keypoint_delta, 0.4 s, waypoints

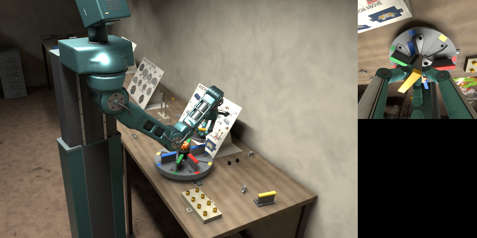R 130 698 1337, -24 97 5, -28 -2 -96, 2, tips 0 -15 151, 5 3 151, -6 4 150. Base. Camera 878, 1 42 91, 100 -3 0

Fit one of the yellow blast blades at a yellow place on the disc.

R512550443502501509495500490t500525484i482480482m515484486 B500500500
